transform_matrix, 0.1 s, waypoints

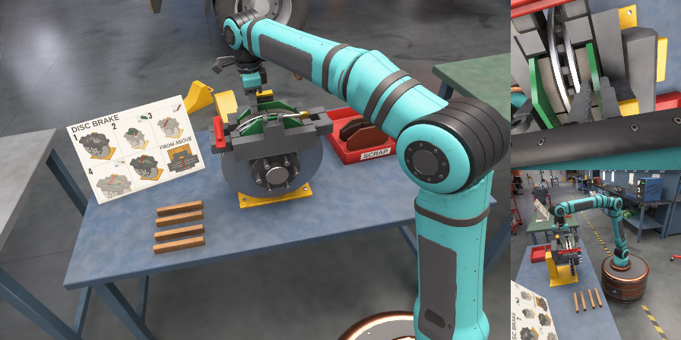R 698 307 356, 0 0 -100, 100 -1 0, 13. Base. Camera -136 391 861, 74 -6 -67, -16 -98 -10
matrix: 0.006 1.000 0.004 0.698 1.000 -0.006 -0.003 0.307 -0.003 0.004 -1.000 0.356; gripper: 0.013
base: 0.000 0.000 0.000

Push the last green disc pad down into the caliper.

matrix: 0.004 1.000 -0.007 0.698 1.000 -0.004 0.001 0.307 0.001 -0.007 -1.000 0.371
base: 0.000 0.000 -0.001
